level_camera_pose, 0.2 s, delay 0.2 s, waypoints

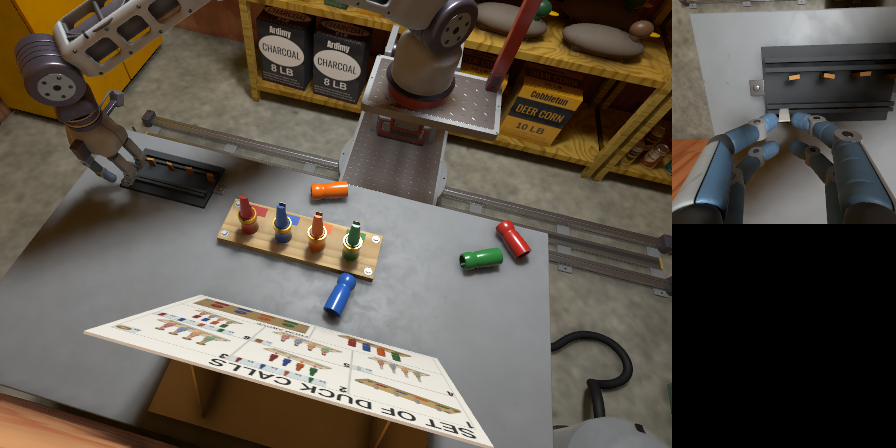R -385 660 520, 1 100 7, 97 1 -25, 13, tips 18 -14 146, 18 16 146, -18 14 146, -18 -14 146. Camera 1583, 5 85 53, 100 -6 0
R404665380501600507597501475013t500500500i500500500m500500500r500500500

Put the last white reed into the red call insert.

R404665380501600507596501474012i500500501m500499500r500501500
